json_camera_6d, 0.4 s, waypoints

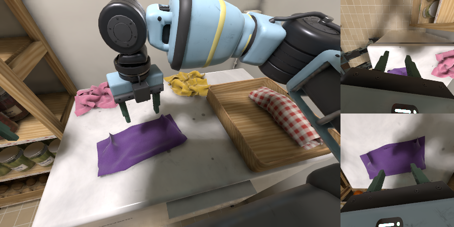R -76 -2 377, -2 68 73, 90 -30 31, 70. L -356 71 288, 0 67 74, 0 -74 67, 45. Base. Camera 393, 0 -67 -74
{"right": {"position": [-0.076, -0.002, 0.377], "rotation": [-0.432, -0.667, 0.607, 0.901, -0.305, 0.308], "gripper": 0.070}, "left": {"position": [-0.356, 0.071, 0.288], "rotation": [-1.000, 0.000, 0.001, 0.001, -0.741, 0.671], "gripper": 0.045}, "base": [0.000, 0.000, 0.000]}

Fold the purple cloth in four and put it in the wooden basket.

{"right": {"position": [-0.089, 0.058, 0.415], "rotation": [-0.446, -0.667, 0.597, 0.895, -0.331, 0.300], "gripper": 0.070}, "left": {"position": [-0.356, 0.071, 0.288], "rotation": [-1.000, -0.001, 0.002, 0.002, -0.741, 0.671], "gripper": 0.045}, "base": [0.000, 0.000, 0.000]}
